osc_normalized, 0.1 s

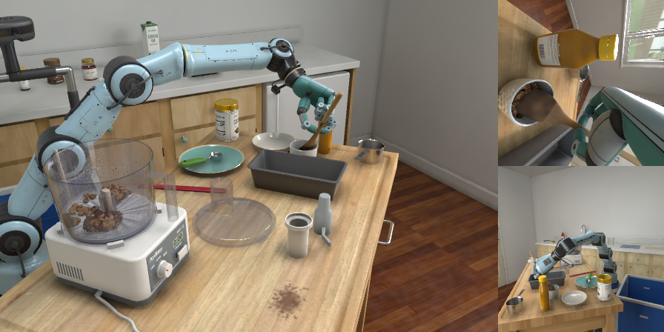R 456 804 123, 67 -37 -65, 33 92 -20, 0, tips 22 43 128, 23 66 129, 8 53 75, -12 52 67, -26 50 61. Camera 1378 110 592, -80 41 -45, 46 89 -1

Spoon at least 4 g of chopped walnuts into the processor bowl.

[0.003, -0.004, -0.022, -0.001, 0.063, -0.005, 1.00, 0.000, 0.000, 0.000, 0.000, 0.000, 0.000, 0.000, 0.000, 0.000, 0.000, 0.000, 0.000, 0.000, 0.000, 0.000]
